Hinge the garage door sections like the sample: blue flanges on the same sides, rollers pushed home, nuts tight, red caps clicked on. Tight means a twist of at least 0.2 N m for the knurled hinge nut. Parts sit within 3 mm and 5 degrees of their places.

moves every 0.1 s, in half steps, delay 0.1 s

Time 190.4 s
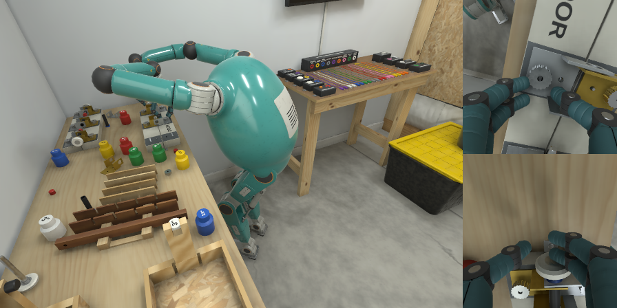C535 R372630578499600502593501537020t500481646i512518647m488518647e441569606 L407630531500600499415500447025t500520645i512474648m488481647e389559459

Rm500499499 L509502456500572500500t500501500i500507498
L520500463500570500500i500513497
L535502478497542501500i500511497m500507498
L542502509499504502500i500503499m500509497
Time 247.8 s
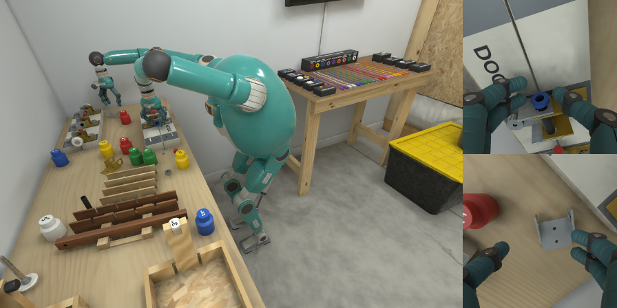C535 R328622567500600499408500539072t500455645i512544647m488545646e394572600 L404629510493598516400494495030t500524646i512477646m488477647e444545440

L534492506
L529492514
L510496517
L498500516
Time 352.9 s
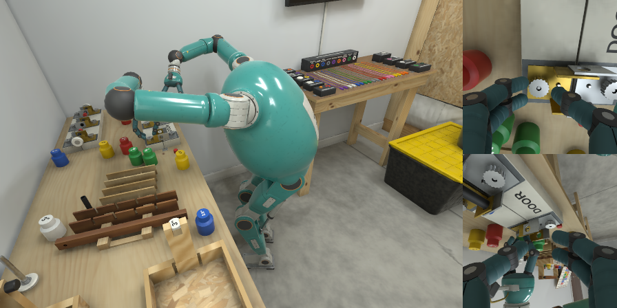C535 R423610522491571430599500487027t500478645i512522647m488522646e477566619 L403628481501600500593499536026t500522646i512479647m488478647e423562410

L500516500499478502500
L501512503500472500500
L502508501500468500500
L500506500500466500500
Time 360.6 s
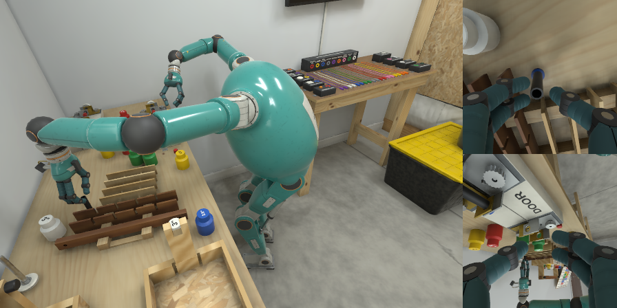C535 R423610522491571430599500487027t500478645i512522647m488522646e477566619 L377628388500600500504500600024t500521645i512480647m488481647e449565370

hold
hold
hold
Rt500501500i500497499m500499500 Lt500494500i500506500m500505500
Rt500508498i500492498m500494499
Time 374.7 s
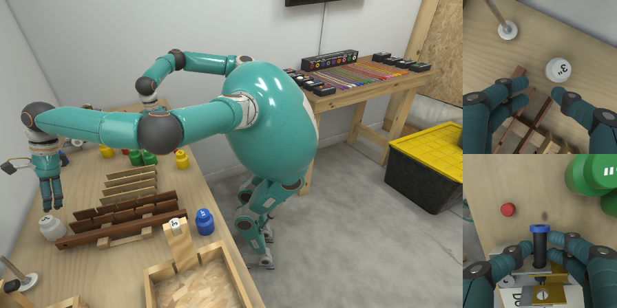C535 R418630473501600501406502465021t500481645i512519646m488519647e433566545 L374610365475594476431500572026t500522645i512479647m488479646e461561363

Ri500506500m500507500
hold
hold
Rt500499500
hold
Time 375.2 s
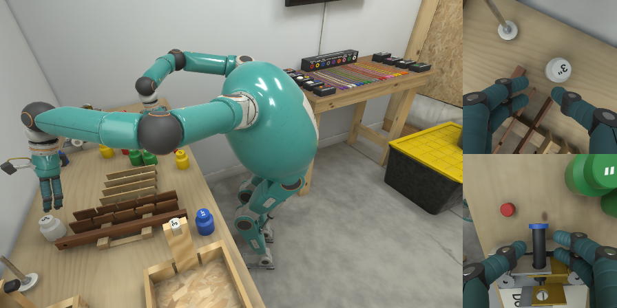C535 R418630473501600501406502465032t500475645i512524647m488524647e433566545 L374610365475594476431500572026t500522645i512479647m488479646e461561363

R501500498502496501500
R506502492504486502500
R509504484507476503500
R510506480507472503500
R510506480507470503500
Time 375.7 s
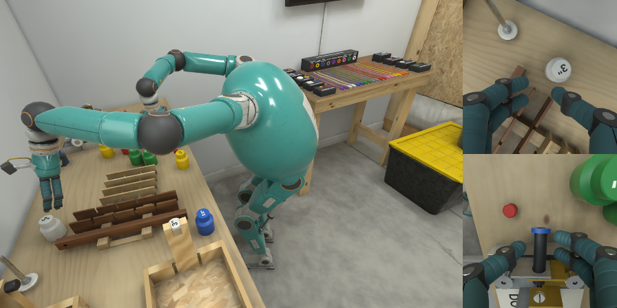C535 R419631471499600505411502454032t500475645i512524647m488524647e433566540 L374610365475594476431500572026t500522645i512479647m488479646e461561363

R510506480507470503500
R509506482507474503500
hold
hold
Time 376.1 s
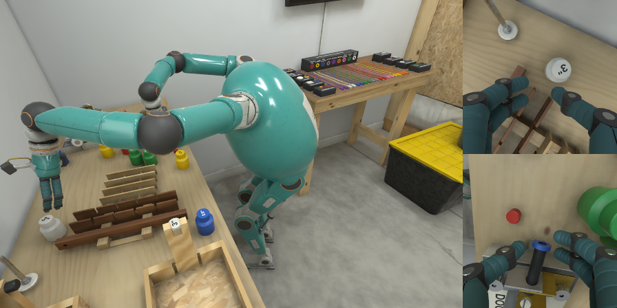C535 R421632467496599510422503437032t500475645i512524647m488524647e434566535 L374610365475594476431500572026t500522645i512479647m488479646e461561363

hold
hold
R501502498500504500500
R502506496498508499500
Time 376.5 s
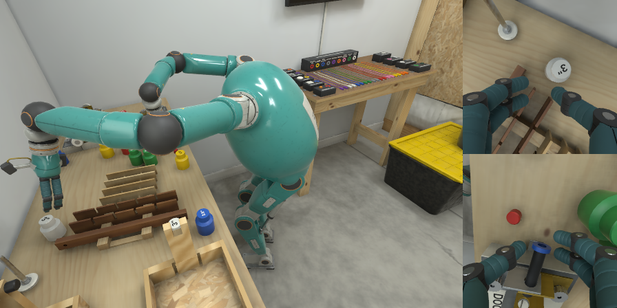C535 R421632467496599510422503438032t500475645i512524647m488524647e434566535 L374610365475594476431500572026t500522645i512479647m488479646e461561363

hold
hold
hold
R500502500502500501500t500508500i500492500m500491500
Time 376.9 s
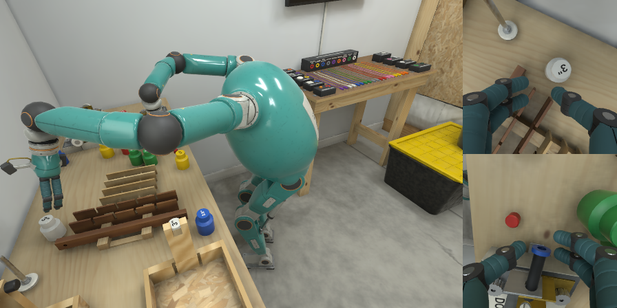C535 R421633467496600509420503440032t500475645i512524647m488524647e434567535 L374610365475594476431500572026t500522645i512479647m488479646e461561363

Rt500502500i500499500m500498500
Rt500505499i500496499m500495499
Rt500505500i500495500m500494500
Rt500505500i500495500m500494500
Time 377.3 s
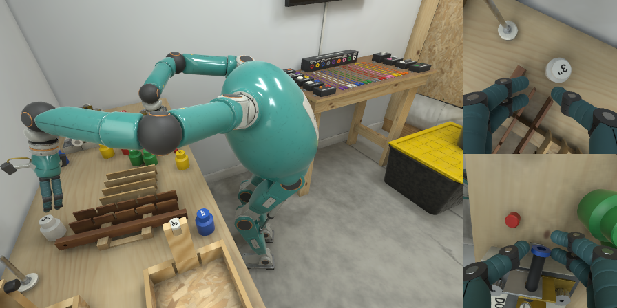C535 R421633467496599510420503440022t500480645i512519646m488519647e434567535 L374610365475594476431500572026t500522645i512479647m488479646e461561363

hold
Rt500499500i500495500m500500499
Rt500503499i500499500m500496499
Rt500507498i500497499m500493498
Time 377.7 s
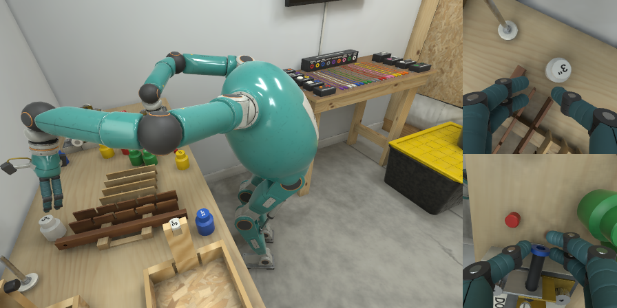C535 R421633467496599510420503440017t500482646i512514646m488517647e434567535 L374610365475594476431500572026t500522645i512479647m488479646e461561363

Rt500508497m500493498
Ri500497499m500492498
hold
Rt500506498m500491497
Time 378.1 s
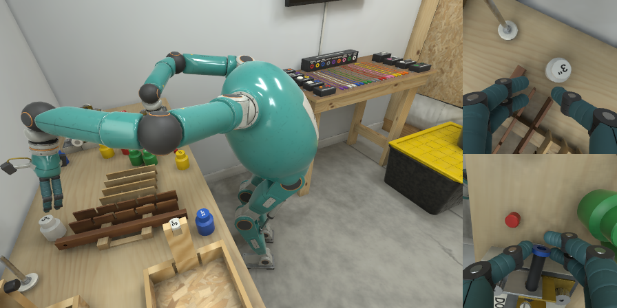C535 R421633467496599510420503440014t500484645i512512645m488518648e434567535 L374610365475594476431500572026t500522645i512479647m488479646e461561363

R503496499503500499500
R503490499506498500500
R503486499507498503500
R500488500507498503500
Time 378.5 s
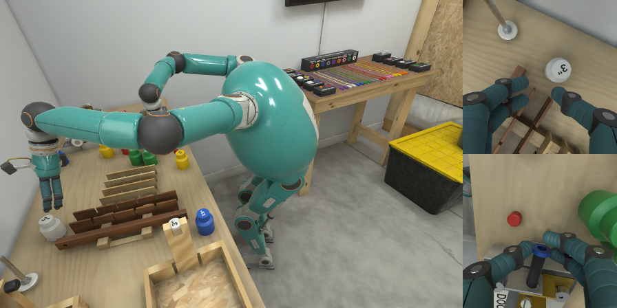C535 R422631467495599514421504439014t500484645i512511645m488518647e434565533 L374610365475594476431500572026t500522645i512479647m488479646e461561363

R500490500506498500500
R501490503506498500500
R500494506504500502500
R495498511
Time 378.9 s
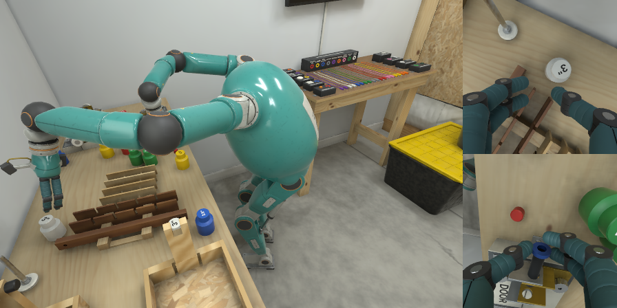C535 R422629468494598517421506439014t500484645i512511645m488518647e435564531 L374610365475594476431500572026t500522645i512479647m488479646e461561363

R494502515
R494502515
R494500515
R494500515
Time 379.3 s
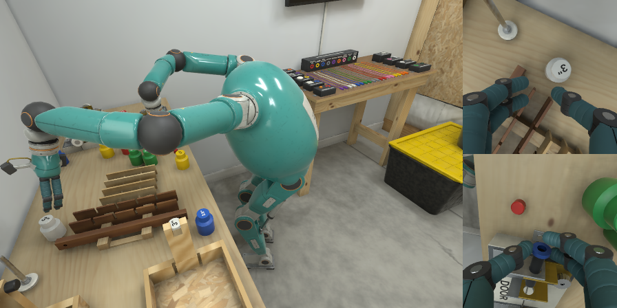C535 R420629471494598517421506439014t500484645i512511645m488518647e435564534 L374610365475594476431500572026t500522645i512479647m488479646e461561363

R494500515
R495500513
R497500507
hold
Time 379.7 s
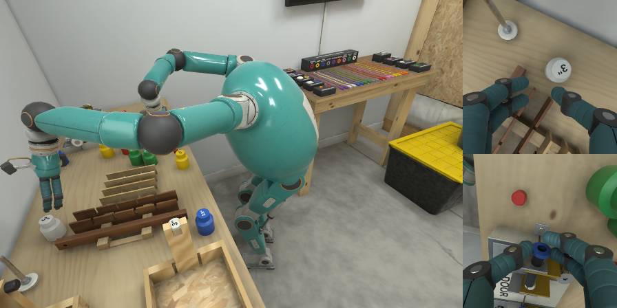C535 R419629473494598517421506439014t500484645i512511645m488518647e434564536 L374610365475594476431500572026t500522645i512479647m488479646e461561363

R500500500
hold
hold
R500498500498496499500
R501498503496494498500
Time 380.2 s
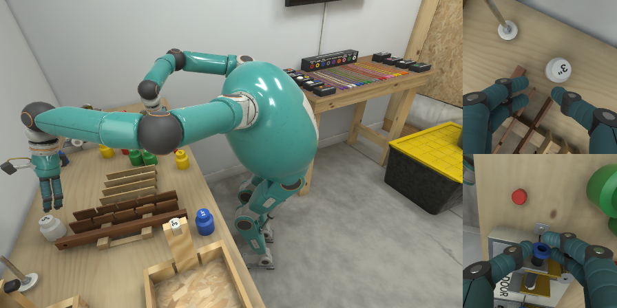C535 R419629473494598517422506438014t500484645i512511645m488518647e434564537 L374610365475594476431500572026t500522645i512479647m488479646e461561363

R501498503494494498500
R501498503494494498500
R500500504496496498500
R498500506498498499500
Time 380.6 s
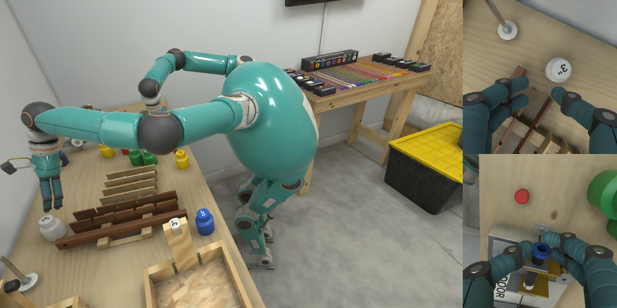C535 R420629474495599513424505435014t500484645i512511645m488518647e434564540 L374610365475594476431500572026t500522645i512479647m488479646e461561363

R497500507e501492507
R497500507
R498500506
R498502506
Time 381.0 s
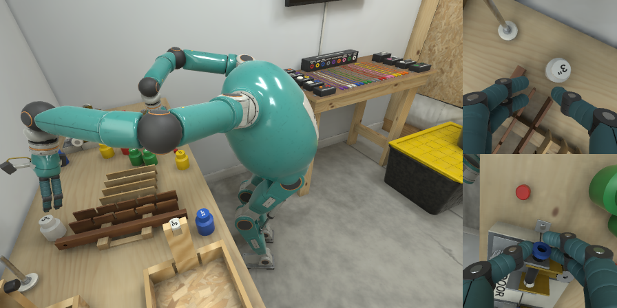C535 R419629475495599513424505435014t500484645i512511645m488518647e434564541 L374610365475594476431500572026t500522645i512479647m488479646e462561363

hold
hold
R500500500
Rt500505499m500490497
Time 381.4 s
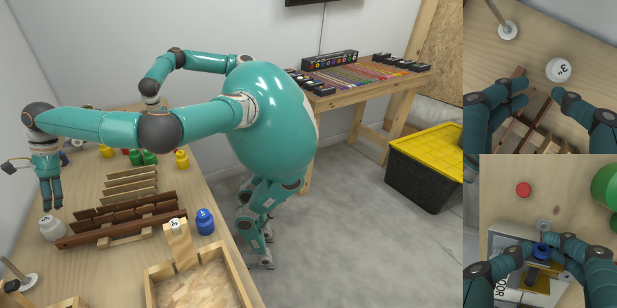C535 R419629476495599513424505435014t500484645i512511645m488518647e434564541 L374610365475594476431500572026t500522645i512479647m488479646e462561363

Rt500504499m500492497
Rt500501500m500497499
Rt500499500i500501500m500501500
Rt500498499i500503500m500502500
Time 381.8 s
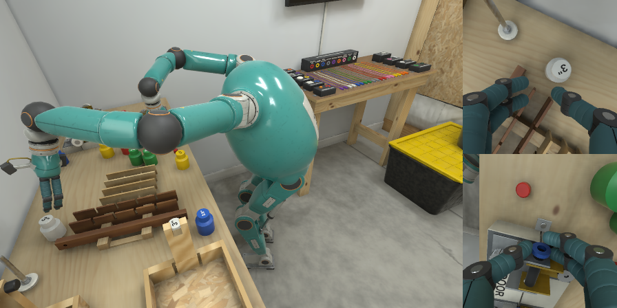C535 R419629476495599513424505435015t500483646i512512645m488519648e434564541 L374610365475594476431500572026t500522645i512479647m488479646e462561363

Rt500497499i500504500m500503500
Rt500496500i500505500m500504500
Rt500493501i500508501m500505500
Rt500492501i500507501m500503499
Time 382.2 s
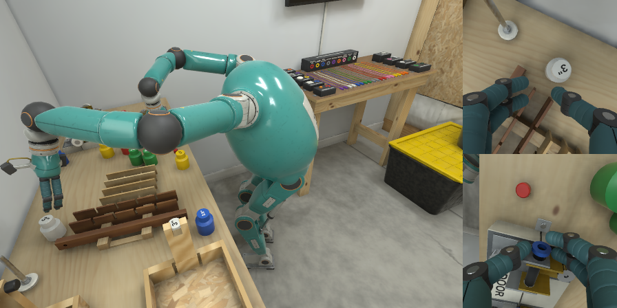C535 R419629476495599513424505435022t500480645i512517645m488522648e434564541 L374610365475594476431500572026t500522645i512479647m488479646e462561363

Rt500492501i500506501m500501499
Rt500493500
Rt500494501
hold
R499498502i500501500
